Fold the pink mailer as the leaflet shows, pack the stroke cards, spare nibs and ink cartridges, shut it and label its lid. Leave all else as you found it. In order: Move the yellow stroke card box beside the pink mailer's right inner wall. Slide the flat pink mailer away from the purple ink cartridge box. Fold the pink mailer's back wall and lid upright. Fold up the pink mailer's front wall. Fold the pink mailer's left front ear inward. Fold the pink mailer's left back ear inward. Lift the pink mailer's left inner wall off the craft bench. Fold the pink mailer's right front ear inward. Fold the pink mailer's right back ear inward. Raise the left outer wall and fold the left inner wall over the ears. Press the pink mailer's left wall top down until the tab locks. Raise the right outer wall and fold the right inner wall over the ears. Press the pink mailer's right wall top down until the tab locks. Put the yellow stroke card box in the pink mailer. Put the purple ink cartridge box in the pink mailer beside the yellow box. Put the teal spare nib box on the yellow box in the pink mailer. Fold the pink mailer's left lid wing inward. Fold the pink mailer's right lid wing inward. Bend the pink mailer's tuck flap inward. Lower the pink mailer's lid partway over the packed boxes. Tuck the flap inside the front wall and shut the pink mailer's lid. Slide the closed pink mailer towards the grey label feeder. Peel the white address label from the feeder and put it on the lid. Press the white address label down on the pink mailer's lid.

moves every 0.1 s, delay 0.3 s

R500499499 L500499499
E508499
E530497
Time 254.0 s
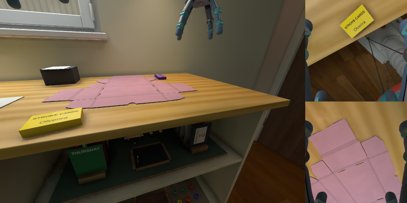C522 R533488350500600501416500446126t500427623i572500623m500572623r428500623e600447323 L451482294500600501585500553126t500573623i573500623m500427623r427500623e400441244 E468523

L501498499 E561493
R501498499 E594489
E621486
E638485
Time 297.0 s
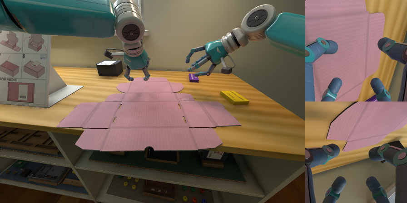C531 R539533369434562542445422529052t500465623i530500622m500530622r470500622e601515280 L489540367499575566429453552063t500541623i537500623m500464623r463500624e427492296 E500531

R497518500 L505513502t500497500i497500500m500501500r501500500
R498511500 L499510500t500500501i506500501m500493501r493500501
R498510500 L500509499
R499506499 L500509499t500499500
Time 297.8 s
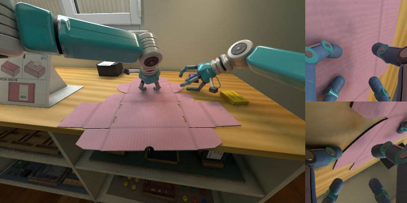C531 R536549371432560542448420530053t500468623i534500623m500534623r466500623e595520280 L497551372499572570429451550052t500535623i531500622m500469622r466500623e439498294 E500531

Rt500494501 Li508500503m500491503
R499501501 Li509500503m500490503
R493500503t500493501 L498514498i510500503m500489503
R487499506499499500500t500493501 L498516496i511500503m500488503
R485499507 L498517496499499500500i512500503m500487503
R487500507t500494501 L498517496i513500503m500486503
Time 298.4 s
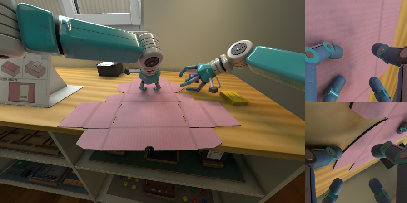C531 R536548372432560542448420531053t500467623i534500623m500534623r466500623e594520281 L497552372499572570429450550051t500535623i530500622m500470622r465500623e439498294 E500531

R492500506 Li514500503m500485503
R492499506t500497501 Li515500503m500484503
R492498505 Li516500503m500483503
R493495504t500501501 Li517500503m500482503
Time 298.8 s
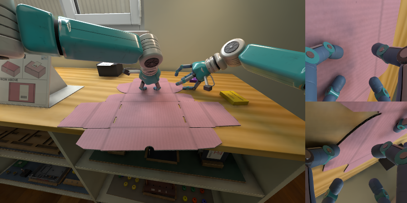C531 R531548374432561540448421531058t500463623i534500623m500534623r466500623e590518284 L497552372499571570429450549051t500535623i530500622m500470622r465500623e439499294 E500531

R493491504t500504501 Li518500503m500481502
R493488503t500507501 Li519500503m500480502
R492485503t500510500 Li520500503m500479502
R490484503t500513499 Li521500503m500478502
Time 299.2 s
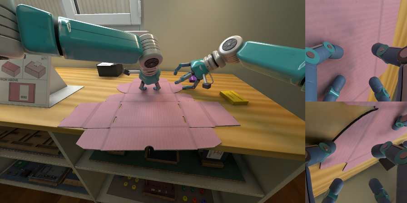C531 R530546374432562540447422532064t500457624i534500623m500534623r466500623e590517284 L497551372499571571429450549051t500535623i530500622m500470622r465500623e439499294 E500531

R487484503t500516499 Li522500503m500476502
R486485502t500518498 L498515496t500496500i507500503m500492503r504500500
R495492499t500520497 L498506494499499499500t500488500i492500502m500507502r512500500
R506500497t500519497 L497495491t500488500i490500501m500510501r512500500e490495503
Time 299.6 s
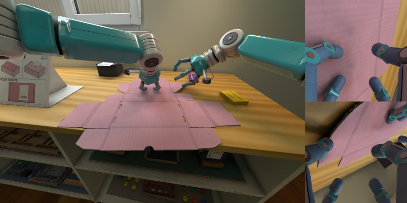C531 R529541374433562540446422532066t500455624i534500623m500534623r466500623e590515286 L497551372498571570429450549051t500535623i530500622m500470622r465500623e439499294 E500531

R515505496 L495487483501500500500t500489500i495500500m500505500r512500500
R519504493501501502500t500496500 L494482473t500495500i495500499m500506499r505500500
R517504498496508504500t500491501 L491489461502500500500t500499500i496500499m500503499
R515507506490515507500 L488497455t500493497i486500495m500514495r511500495
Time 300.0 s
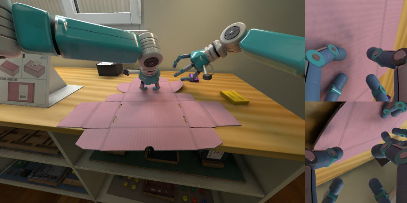C531 R530539373432561540447421531047t500474622i534500623m500534623r466500623e593516283 L496550368498572570428451549033t500523623i523500624m500477624r475500623e435497294 E500531

R513510511486520510500 L487501452501500500500t500499500i498500500m500502500r502500500
R512511514484523511500t500498501 L487500451502500500500t500493498i492500497m500508497r509500497
R512511515483524512500 L487500450t500502501i505500502m500495502r497500502
R511510513484523511500 L488500451501500500500
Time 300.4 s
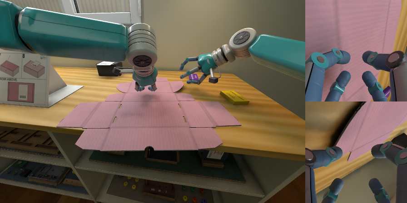C531 R538542374434560545460421547054t500467623i534500623m500534623r466500623e595518281 L492547351499570572428449548018t500517622i514500621m500485621r484500621e422498293 E500531

R507507507490514506500 L488501451501500501500m500495502
R503501502497505502500 L489502454501500501500
L492508468
L496514484
